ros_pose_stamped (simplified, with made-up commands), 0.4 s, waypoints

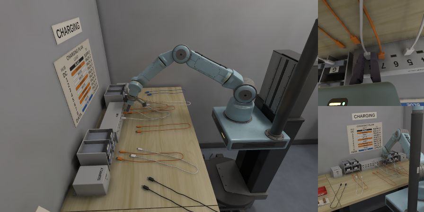R 747 -118 57, 37 0 -93, 0 100 0, 14. Base. Camera 555 872 707, -1 -84 -54, -100 3 -2
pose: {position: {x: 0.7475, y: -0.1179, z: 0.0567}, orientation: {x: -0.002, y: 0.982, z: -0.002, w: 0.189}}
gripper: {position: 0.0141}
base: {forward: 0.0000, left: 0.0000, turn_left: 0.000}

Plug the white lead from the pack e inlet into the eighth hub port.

pose: {position: {x: 0.7568, y: -0.1175, z: 0.0567}, orientation: {x: -0.002, y: 0.982, z: -0.002, w: 0.190}}
gripper: {position: 0.0000}
base: {forward: 0.0000, left: 0.0002, turn_left: 0.000}
